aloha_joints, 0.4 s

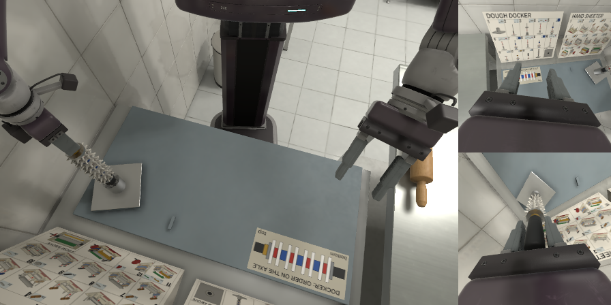R joints 32 37 31 70 -1 42 7, 453 -433 336, -1 -1 -100, 61 79 -1, 41. L joints 6 9 50 87 102 27 48, 560 142 438, 63 -37 -68, -53 -85 -2, 53. Torso joints 921. Base. Camera 708 -70 849, -42 -1 -91, -3 100 1
[0.103, 0.153, 0.866, 1.518, 1.783, 0.463, 0.841, 0.57, 0.551, 0.641, 0.547, 1.223, -0.015, 0.734, 0.114, 0.43, 0.921, 0.000, 0.000, 0.000]

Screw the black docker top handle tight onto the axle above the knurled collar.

[0.103, 0.153, 0.866, 1.518, 1.783, 0.463, 0.841, 0.57, 0.549, 0.640, 0.544, 1.230, -0.017, 0.728, -0.757, 0.43, 0.921, 0.000, 0.000, 0.000]
